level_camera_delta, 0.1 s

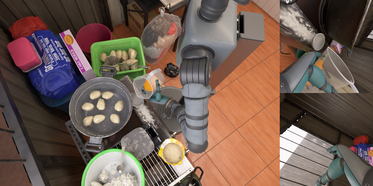R -172 410 599, -65 -15 -74, -76 10 65, 96, tips 15 -12 123, 21 106 124, 4 106 125, -13 107 122, -28 104 102. L 46 891 380, -44 -32 84, 61 -79 2, 96, tips 15 17 121, 21 -110 122, 3 -105 125, -13 -104 122, -28 -98 106. Camera 1750, -1 94 35, 100 1 0

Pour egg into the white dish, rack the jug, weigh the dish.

R500500500500500500500 L499499498506500495499t501469507i499522506m500513501r500502501l500501500
